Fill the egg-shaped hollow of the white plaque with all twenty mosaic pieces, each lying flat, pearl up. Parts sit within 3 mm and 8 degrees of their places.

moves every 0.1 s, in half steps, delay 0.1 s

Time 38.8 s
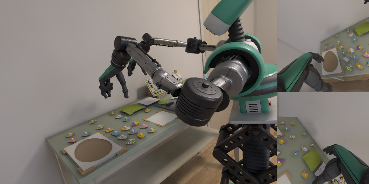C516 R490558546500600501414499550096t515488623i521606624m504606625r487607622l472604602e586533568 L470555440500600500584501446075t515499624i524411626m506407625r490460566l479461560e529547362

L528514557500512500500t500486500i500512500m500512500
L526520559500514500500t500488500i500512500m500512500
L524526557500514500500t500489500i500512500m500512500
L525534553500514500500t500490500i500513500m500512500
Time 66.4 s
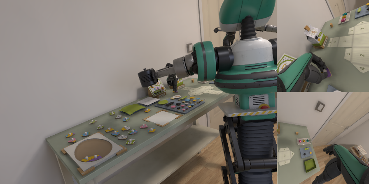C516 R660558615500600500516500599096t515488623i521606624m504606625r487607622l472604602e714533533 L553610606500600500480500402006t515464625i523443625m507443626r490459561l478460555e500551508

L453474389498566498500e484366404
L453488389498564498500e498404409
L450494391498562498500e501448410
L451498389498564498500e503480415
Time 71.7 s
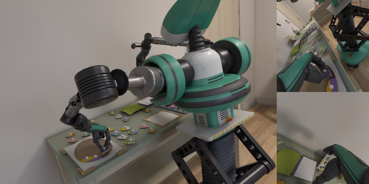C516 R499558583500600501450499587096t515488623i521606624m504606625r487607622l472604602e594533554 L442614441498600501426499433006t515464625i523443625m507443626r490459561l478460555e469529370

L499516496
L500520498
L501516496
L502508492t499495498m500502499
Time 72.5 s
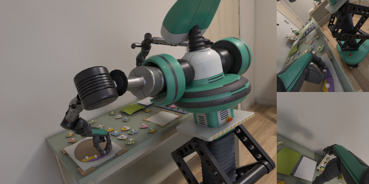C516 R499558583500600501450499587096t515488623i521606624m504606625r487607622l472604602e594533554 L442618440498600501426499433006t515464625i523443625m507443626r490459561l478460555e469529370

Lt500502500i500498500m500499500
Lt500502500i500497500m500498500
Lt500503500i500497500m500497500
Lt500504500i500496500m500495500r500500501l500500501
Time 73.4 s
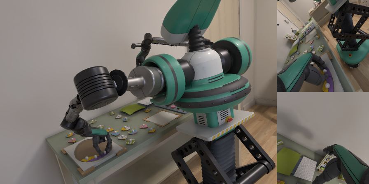C516 R499558583500600501450499587096t515488623i521606624m504606625r487607622l472604602e594533554 L442618440498600501426499433017t515470625i523438625m506437626r490459563l478460558e469529370

L494462507502492500500r500500502
L470450532500476500500l501501501
L441452561500458500500
L418470582500448500500
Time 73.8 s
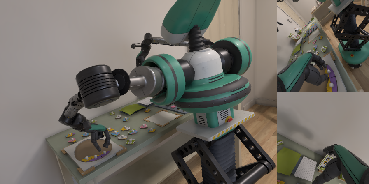C516 R500558583500600501450499587096t515488623i521606624m504606625r487607622l472604602e594533554 L438610444497600502434499425018t515470625i524437625m506437625r490459566l478460559e468529370

L410488593500446498500
L407500596500446498500l500500501
L407502594500446500500
L407500594500446500500
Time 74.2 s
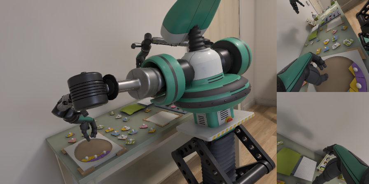C516 R499558583500600501450499587096t515488623i521606624m504606625r487607622l472604602e594533554 L420608462499600500466500406018t515470625i524437625m506437625r490459566l478461559e457534380

L407500594500446500500
L407502596500446500500
L409502597500446502500
L409500597500446502500
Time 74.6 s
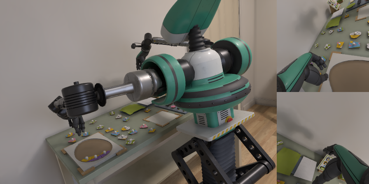C516 R499558583500600501450499587096t515488623i521606624m504606625r487607622l472604602e594533554 L401607482501600500503500400018t515470625i524437625m506437625r490459566l478461560e446544394

L409500595502446502500
L415500588501450504500
L425502578499456504500
L447508554499466504500
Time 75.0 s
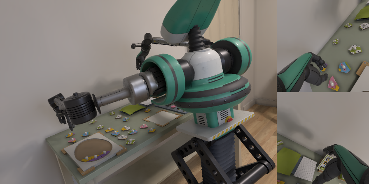C516 R499558583500600501450499587096t515488623i521606624m504606625r487607622l472604602e594533554 L384607500501600500538500408018t515470625i524437625m506437625r490459566l478461560e440555412

L468514532499478504500
L485512511
L495504503
hold
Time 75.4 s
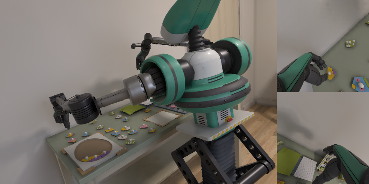C516 R499558583500600501450499587096t515488623i521606624m504606625r487607622l472604602e594533554 L378609506500600500550500413018t515470625i524437625m506437625r490459566l478461560e440558418

hold
hold
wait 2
L502518500
L502536500e499502504
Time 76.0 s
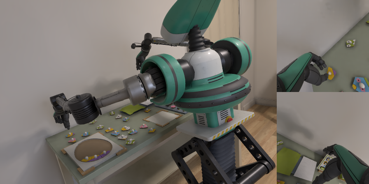C516 R499558583500600501450499587096t515488623i521606624m504606625r487607622l472604602e594533554 L378610506500600500550500413018t515470625i524437625m506437625r490459566l478461560e440558418

L502548498
L498542498
L500532498
L500516500
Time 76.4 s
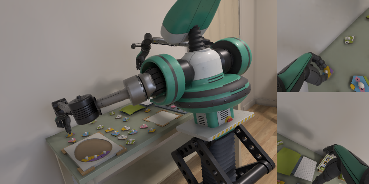C516 R499558583500600501450499587096t515488623i521606624m504606625r487607622l472604602e594533554 L378619506500600500550500413018t515470625i524437625m506437625r490459566l478461560e440559419

hold
Lt500496499i500502500m500502500
Lt500494499i500504500m500504500
Lt500494500i500505500m500504500
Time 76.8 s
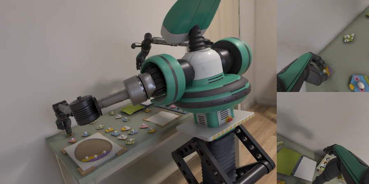C516 R499558583500600501450499587096t515488623i521606624m504606625r487607622l472604602e594533554 L378620506500600500550500413015t515468624i524438625m506438625r490459566l478461560e440560419

Li500505500m500504500
Lt500502500i500505500m500504500
Lt500498499i499501500m500501500r500500499l501500499
Li499499499m500500499r500500497l501500498
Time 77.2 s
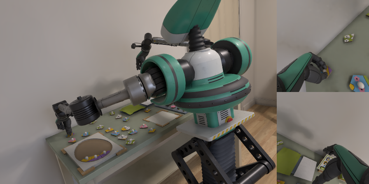C516 R499558583500600501450499587096t515488623i521606624m504606625r487607622l472604602e594533554 L378620506500600500550500413007t515465624i524444625m506442625r490459566l478461560e440560419

L500498500t500494499i499500500m500501500l501500497
L500492500t500495499r500500497
L502476498500502500500i500502500m500502500l500500498
L508460492500508500500i500503499m500503498r500499498
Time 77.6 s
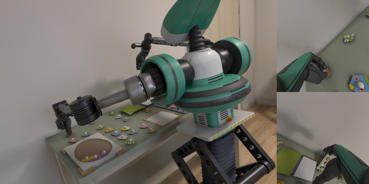C516 R499558583500600501450499587096t515488623i521606624m504606625r487607622l472604602e594533554 L378619506500600500550500413006t515463624i523442626m506441626r490459563l479461557e440559418

L535448471502522498500l500499499
L563446446500534498500
L584460426500540500500
L595478421500542500500
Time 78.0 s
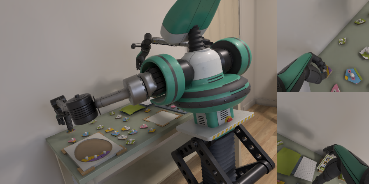C516 R499558583500600501450500586096t515488623i521606624m504606625r487607622l472604602e594533554 L386609499500600500535500406005t515464624i524444625m507442625r490459561l478460556e442552404

L600492418500542498500
L600496418498544498500
L598500417498544498500
L598500417498542498500e549450435
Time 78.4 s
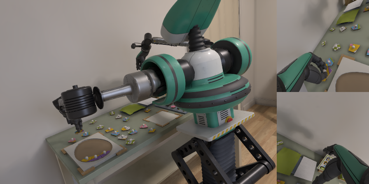C516 R499558583500600501450500587096t515488623i521606624m504606625r487607622l472604602e594533554 L406607482498600500505500400005t515464624i524444625m507442625r490459561l478460556e450538387

L601500416499542496500
L600498418499544496500
L601500416498544498500
L598502419500542498500
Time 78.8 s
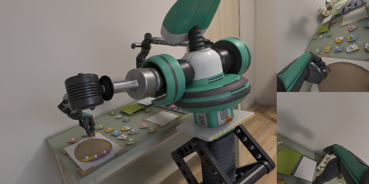C516 R499558583500600501450499587096t515488623i521606624m504606625r487607622l472604602e594533554 L426607465499600499475499403005t515464624i524444625m507442625r490459561l478460556e462530375

L588510427500538498500
L573522440499534496500
L543530464498522498500
L518530485
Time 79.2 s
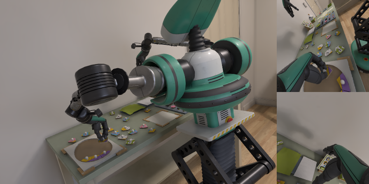C516 R500558583500600501450499587096t515488623i521606624m504606625r487607622l472604602e594533554 L443610452499600500452499412005t515464624i524444625m507442625r490459561l478460556e470527369

L502520498
hold
hold
hold
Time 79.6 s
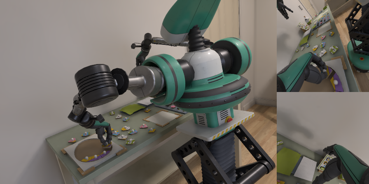C516 R499558583500600501450499587096t515488623i521606624m504606625r487607622l472604602e594533554 L443614451499600499451499413005t515464624i524444625m507442625r490459561l478460556e469528370

hold
hold
hold
L497504495500502498500
L496508491501504496500
